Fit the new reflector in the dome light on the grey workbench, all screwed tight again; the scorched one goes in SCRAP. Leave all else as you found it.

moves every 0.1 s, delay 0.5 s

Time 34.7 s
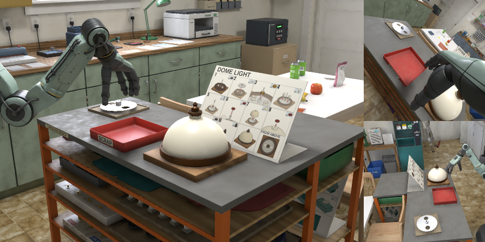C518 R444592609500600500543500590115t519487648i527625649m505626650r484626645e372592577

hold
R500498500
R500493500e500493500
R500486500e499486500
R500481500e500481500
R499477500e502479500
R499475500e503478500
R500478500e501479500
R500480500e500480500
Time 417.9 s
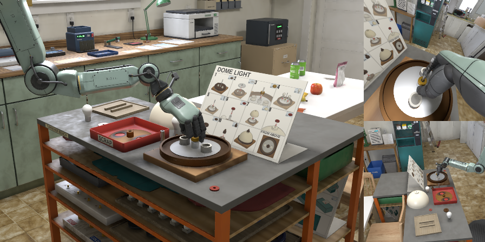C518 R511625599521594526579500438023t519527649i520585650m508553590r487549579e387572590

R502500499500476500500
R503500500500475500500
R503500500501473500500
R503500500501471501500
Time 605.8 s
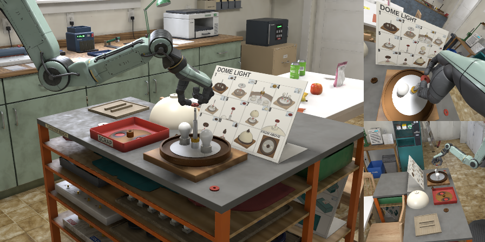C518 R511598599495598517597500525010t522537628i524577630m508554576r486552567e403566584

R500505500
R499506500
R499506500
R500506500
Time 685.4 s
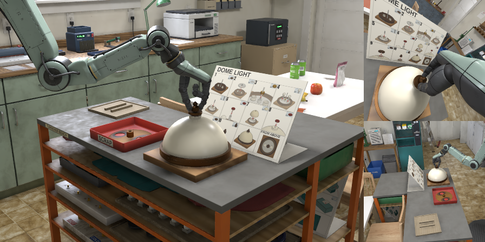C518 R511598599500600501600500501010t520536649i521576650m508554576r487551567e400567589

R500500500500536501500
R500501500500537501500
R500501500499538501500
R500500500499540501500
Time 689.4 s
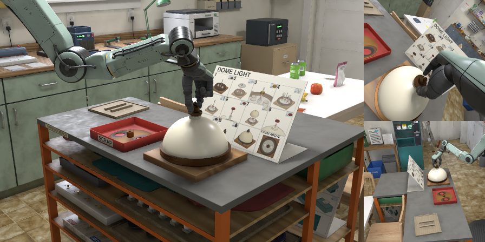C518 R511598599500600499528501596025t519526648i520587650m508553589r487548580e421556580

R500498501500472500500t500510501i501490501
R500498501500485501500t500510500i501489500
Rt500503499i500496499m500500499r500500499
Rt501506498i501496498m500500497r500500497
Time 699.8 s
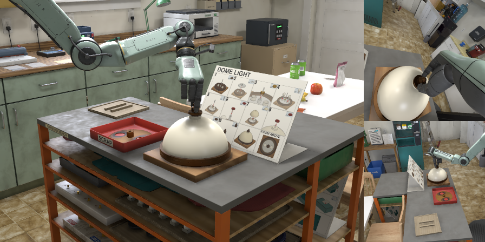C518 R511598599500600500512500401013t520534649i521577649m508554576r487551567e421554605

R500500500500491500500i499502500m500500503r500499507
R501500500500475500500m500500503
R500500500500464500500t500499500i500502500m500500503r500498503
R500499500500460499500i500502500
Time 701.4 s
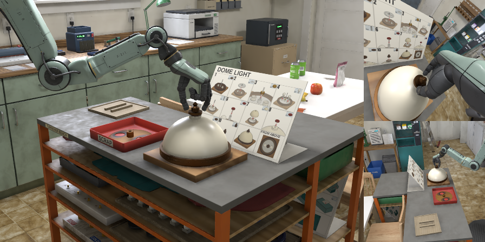C518 R511598599500600499600500500025t519526649i520587650m508553590r487548580e400568590

R500500500501464501500
R500499500501462501500
R500499500501461501500
R500499500501460501500
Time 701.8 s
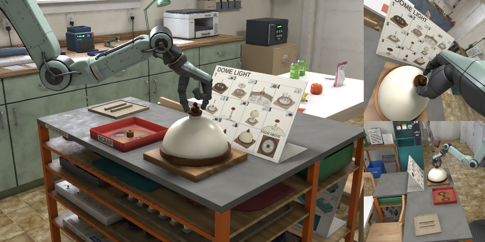C518 R511598599500600499583500556025t519526649i520587650m508553590r487548580e405565585

R500499501501460501500t500505499i500495499m500500499r500500499
R500499501501461501500t500501500i500498500m499500500r500500501
R500499501500463500500t500506499i500494499m500500499r500500499
R500498501500466500500t500498500i500501500m500500501r500500501
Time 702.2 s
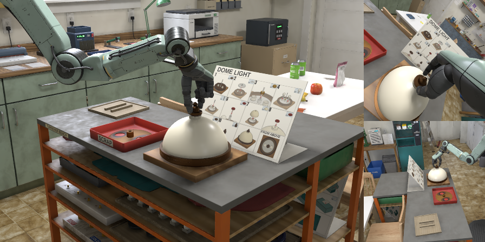C518 R511598599500600499538500593025t519526649i520587650m508553590r487548580e418558580

R500498500500468501500t500499500
R499499500500475501500t500500501i500499501
Rt500505501i500494501
R500499500499498500500t500509500i501490500
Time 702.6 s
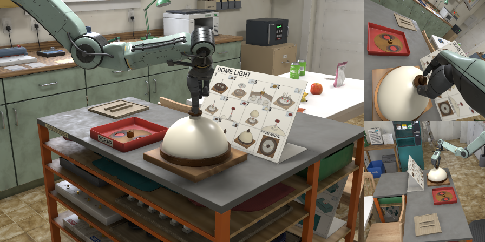C518 R511598599501600500480500598019t520530648i520583649m508553589r487548579e435545579

Rt500511500i501494500
R500499500500500500500t500505500i501494500
Rt500501499i500497499r500500499
Rt501507497i501490497m500500497r500500497
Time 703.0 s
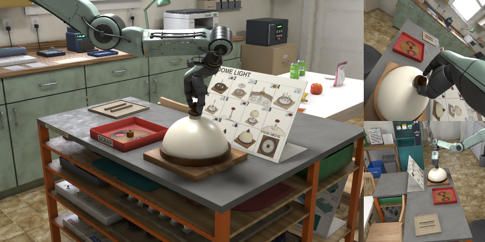C518 R511598599500600501453499588019t520530649i520582650m508553590r487548580e445533581

Rt502514495i503484494m500499496r500500496
R500500500500508500500t502517495i503483494
R500500500500521500500m500500496r500500496
R500499499500530500500i502485495m500500496
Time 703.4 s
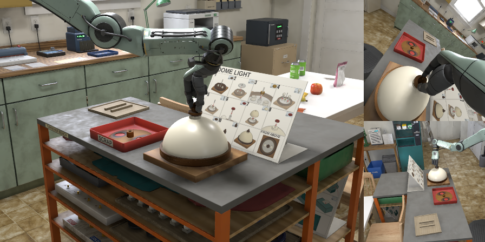C518 R511598599500600500453500588010t519535649i521576651m508553590r487548580e445533581

R500500499500533500500m500500496r500500497
R500500500500536500500i502484495m500500496r500501497
R500500499500538499500
R500500499500539499500m500500496r500501497
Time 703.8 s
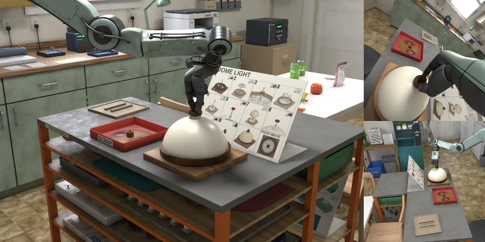C518 R511598599500600500473500596009t519536648i522574649m508552585r487549575e441538580

R500500499500540500500
R500500499500540500500m500500497r500501497
R500500499500538499500
R500500499500536499500m500501498
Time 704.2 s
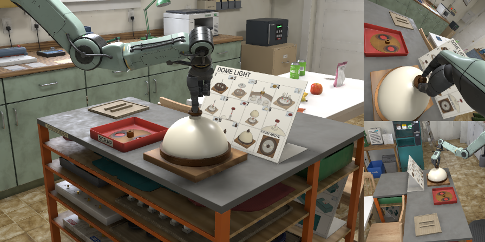C518 R511598599499600500521500598009t519536648i521575650m508552581r487549572e426553579

R500500500499535500500m500502498r499501499
R500499500499534500500
R500500499500533499500
R499500499500533499500
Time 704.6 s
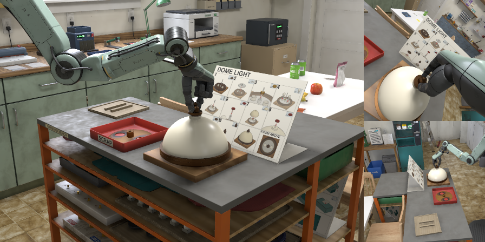C518 R511598599500600501578500563008t520536648i521575650m508552577r487550568e410563583

R499499500499533500500
R500500500499533501500
R500500499499534500500
R499499499499534500500
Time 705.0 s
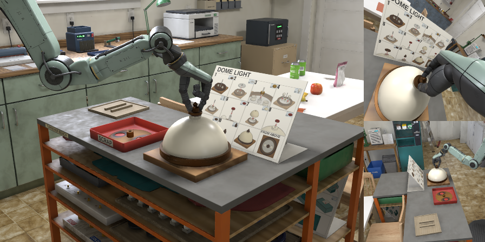C518 R511598599500600501598500521010t519536648i521574650m508554575r486551568e401567587

R499499499500534501500
R499500499500536501500t504516496
R499500499499538500500
R499499499499539501500
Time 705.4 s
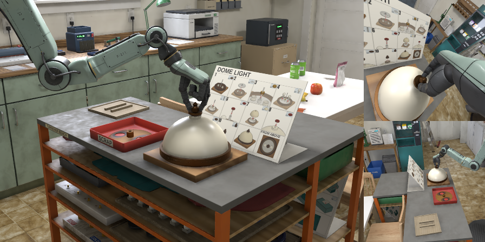C518 R511598599500600500593500463009t519536648i521575650m508554575r486551568e400567592

R499499500500540501500t507517495
R501500501500540501500
R500500502499530501500
R501499502499514500500
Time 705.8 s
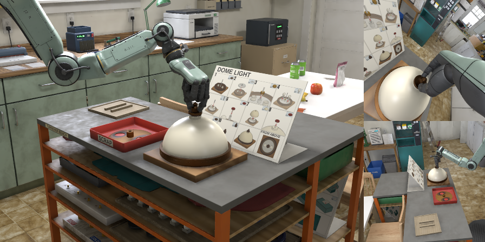C518 R511598599501600501565500424010t517535648i522574650m508554575r486551568e407564599

Rt510516496i502486496
hold
hold
R500500500500500500500
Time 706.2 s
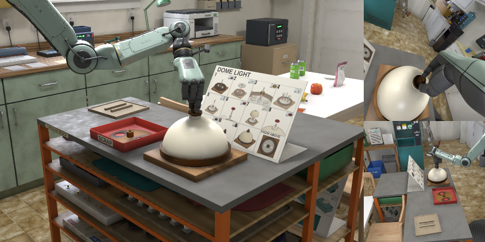C518 R510598599500600499512499401008t515537648i521573649m508554575r486551568e420555604

hold
hold
Rt510516495
Rt506510498i501492498
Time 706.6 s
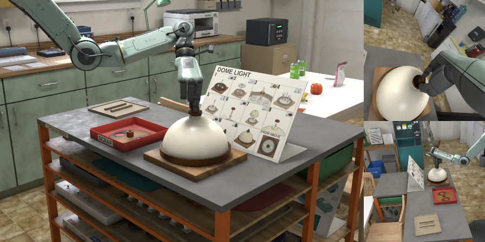C518 R510598599500600499511499401008t516537648i521573650m508554575r486551568e421555605

Rt501502500i500499500
Rt499500500i500501500
Rt500499500
Ri500501500
Rt501499500
Rt501496500i499504500
Rt503491500i499510500m500500502r500498505
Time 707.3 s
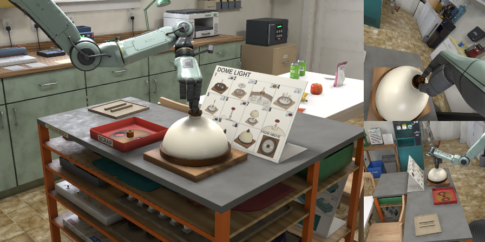C518 R510598599500600498511498401010t516536648i521574650m508554575r486551568e421555605

Rt503490500i499511500m500499508r501499506
Rt502494500m500499507r501499506
Rm500498509r501499507
R500500500m499500507
Rm499500506r500499505
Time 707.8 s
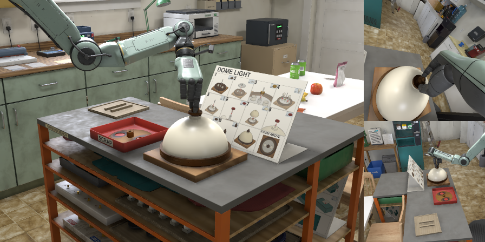C518 R510598599500600499511499401017t517531648i520579650m508554576r486551568e421555605

hold
Rm500500502
Ri499499500
hold
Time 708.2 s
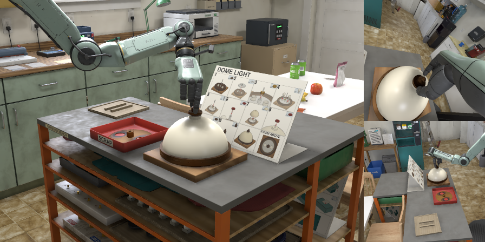C518 R510598599500600499511499401026t519525648i520587650m508552586r487549577e421555605

hold
R498486500501499500500t501499501i500501500
R495473500501497500500t500495501i500505500
R489475499500491500500t500492500i500508500
R483484498500485501500t500490500i500510500
R479488498500482501500t500489500i500511500
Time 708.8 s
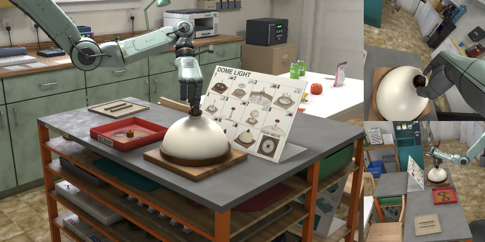C518 R510598599500600499511499401026t519525648i519587650m508552589r487549580e421555605

R477490498500481500500t500488500i500511500
R476492498500481500500t500490500i500509500
R476492497500482500500
R476491497500482500500
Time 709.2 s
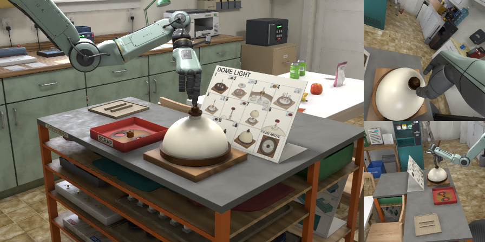C518 R507589598500600500521500402035t519519649i520593650m508553590r487549580e416558603

R476491497500482501500
R476491497500482501500
R476491498500482500500
R476491498500481500500
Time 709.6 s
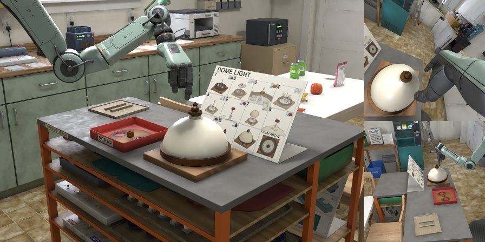C518 R495584597500600500551500414055t519506649i519606650m508553590r487549580e402566599

R476492498500482500500
R478492498500483501500
R481493498500485501500
R489496499500492500500
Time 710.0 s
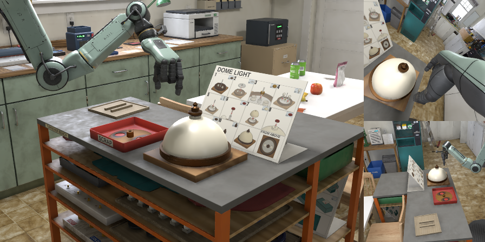C518 R484580596500600500574500432056t519505649i519607650m508553590r487549580e390571595

R497499500
hold
hold
hold
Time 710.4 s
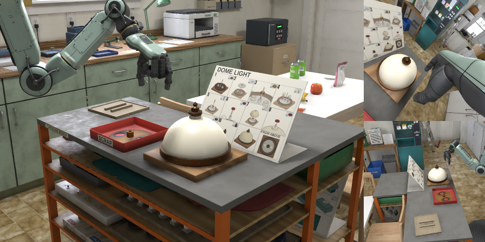C518 R474576595500600500589500454056t519505649i519607650m508553590r487549580e380573591

hold
R499500499
hold
hold
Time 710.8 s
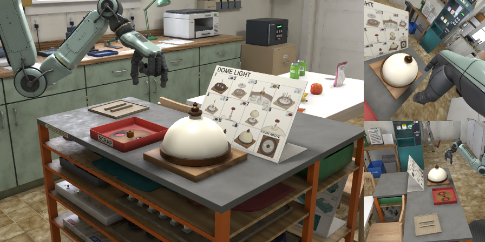C518 R474576595500600500590500456056t519505649i519607650m508553590r487549580e379573591

hold
hold
hold
hold
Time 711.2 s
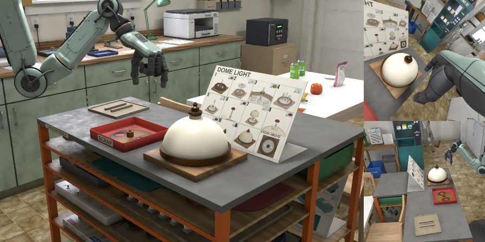C518 R473576595500600500590500456056t519505649i519607650m508553590r487549580e379573591

hold
hold
hold
hold
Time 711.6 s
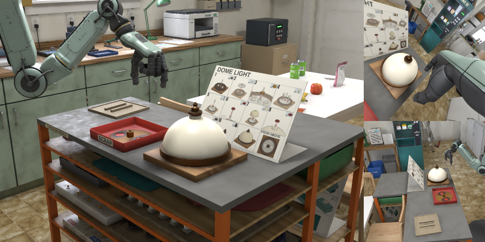C518 R473576595500600500590500456056t519505649i519607650m508553590r487549580e379573591

hold
hold
hold
hold
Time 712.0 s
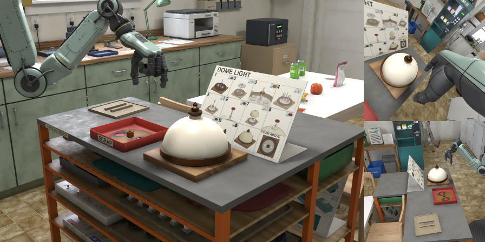C518 R473576595500600500590500456056t519505649i519607650m508553590r487549580e379573591

done
